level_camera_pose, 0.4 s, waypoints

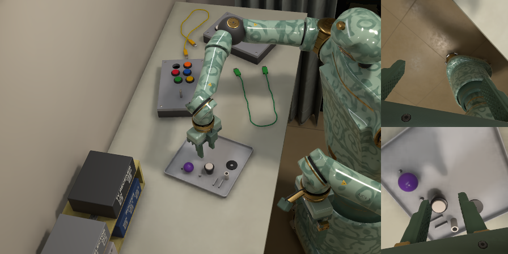R -56 1342 1076, 0 100 1, 72 -1 69, 40. L 206 1158 689, 0 100 0, -26 0 97, 110. Base. Camera 1426, -6 75 66, 100 8 0
R486835519500600501572499569040 L552789422500600500474500597110 B500500500

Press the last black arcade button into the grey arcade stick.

R488839511499600499572501569040
